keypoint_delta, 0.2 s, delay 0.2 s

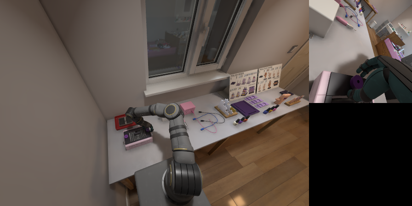R -55 728 443, -1 100 0, 97 1 -25, 40, tips 13 13 104, 20 66 105, 5 66 105. Base. Camera 818, 0 70 72, 100 0 0

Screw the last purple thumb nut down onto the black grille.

R499499501518501440483500558t499499500i500501500m500500500 B500500500
